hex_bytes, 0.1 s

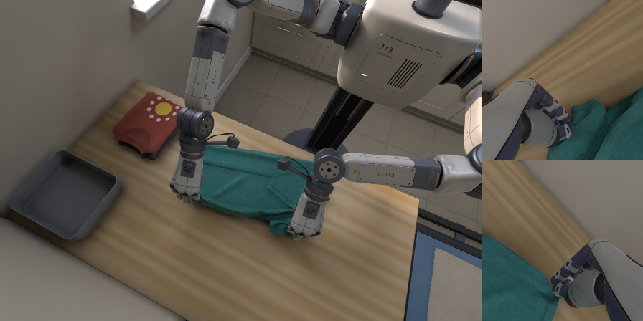R -86 700 243, -2 99 -12, -17 -12 -98, 0, tips 15 40 125, 23 50 126, 4 50 125, -13 47 122, -28 49 110. L 193 709 158, -2 100 -6, 30 7 95, 0, tips 14 -37 125, 19 -52 126, 3 -49 127, -13 -47 122, -28 -49 109. Base. Camera 1551, 6 89 46, 100 -7 0

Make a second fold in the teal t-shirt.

8067EC7DE7F1810803FFF8008008008008008008008008008008008008008008007FF8397A7823808808FF3800800800800800800800800800800800800800800800800800800
